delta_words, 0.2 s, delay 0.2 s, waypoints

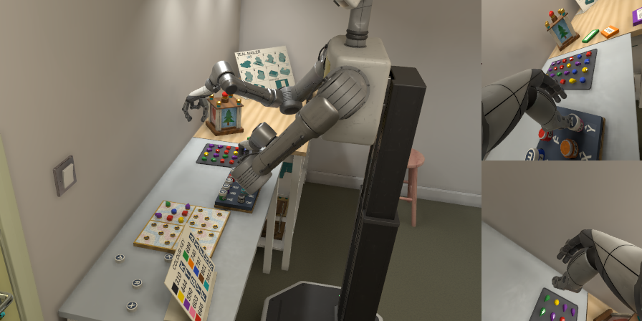R -158 739 1748, 0 100 0, -98 0 19, 39, tips 14 23 134, 25 78 135, 7 78 136, -11 44 71. L 72 909 1674, -3 100 7, 49 8 -87, 40, tips 14 -23 134, 26 -78 135, 7 -79 136, -11 -44 71. Base. Camera 990, 2 47 88, 100 -4 0

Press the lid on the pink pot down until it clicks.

R right 0 tipaway 0 open 1t500499501i500500500m500501500r500500500 L left 2 down 10 away 1 tipnear 1 open 1t500500500i500500500m500500500r500500500 B500500500
